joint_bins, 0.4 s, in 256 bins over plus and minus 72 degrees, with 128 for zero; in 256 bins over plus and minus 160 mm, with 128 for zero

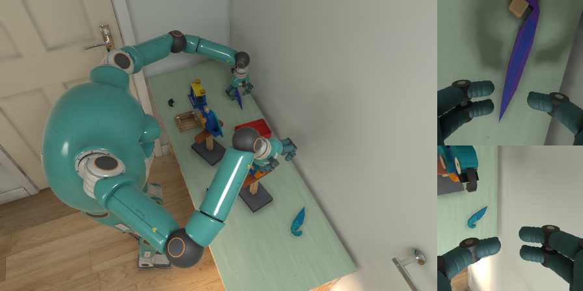R joints 85 71 -37 105 81 -83 31, 571 -214 393, 55 24 -80, 74 29 60, 19, tips 0 -19 129, 12 17 130, -12 17 131. L joints 66 63 -60 67 -99 76 36, 545 421 33, 0 3 -100, 95 32 1, 34, tips 0 27 130, 12 -24 131, -12 -25 131. Torso joints 458. Base. Camera 326 -771 1249, 6 59 -80, 99 -10 -1

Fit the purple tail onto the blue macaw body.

128 128 128 128 128 128 128 37 128 128 128 128 128 128 128 128 128 126 125 127 123 128 124 113 52 128 125 128 128 131 128 128 131 128 128 128 128 128
